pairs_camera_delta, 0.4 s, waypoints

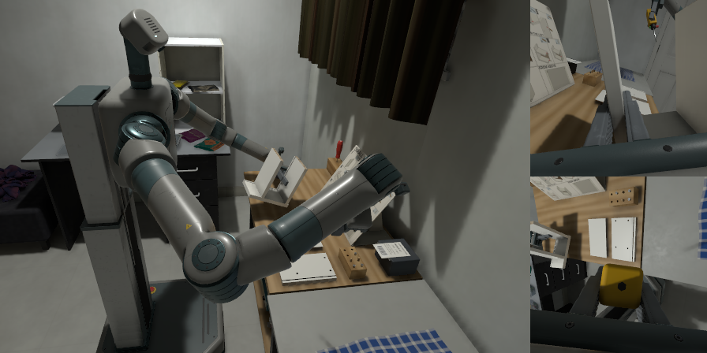R 183 120 851, -11 46 88, -3 88 -47, 42. L 109 33 1542, 27 49 -83, -86 -27 -44, 16. Base. Camera 909, 4 -87 -50

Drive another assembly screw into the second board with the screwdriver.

R: position x=+0 y=+0 z=-1 rotation rx=+0.1 ry=+0.0 rz=+0.0 grip=-10 | L: position x=-17 y=-9 z=-7 rotation rx=-8.2 ry=-14.6 rz=+24.8 grip=-15 | base forward=+0 left=+0 turn_left=+0.0
